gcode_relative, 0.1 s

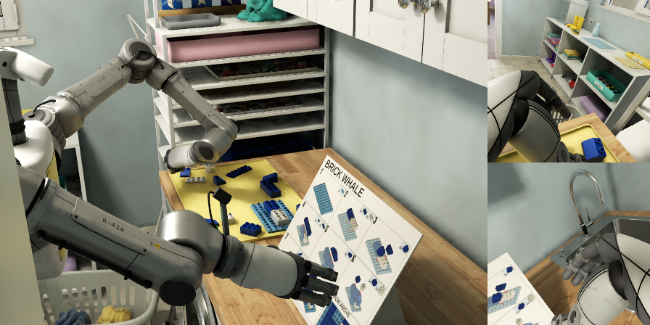R 537 -513 244, 67 47 -57, 57 -82 0, 49, tips 13 18 134, 25 83 135, 7 84 136, -11 84 131. L 483 504 68, 18 75 -63, 97 -23 0, 35, tips 13 -15 134, 17 -86 136, 7 -47 80, -11 -44 71. Base. Camera 220 -1362 796, 22 90 -36, 97 -25 -4

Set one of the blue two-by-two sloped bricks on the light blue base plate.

T1 G91 G1 X0.0 Y0.0 Z0.0 A0.0 B0.0 C0.0 S49.3
T2 G91 G1 X2.2 Y6.9 Z-4.2 A1.0 B-0.1 C-2.4 S35.4
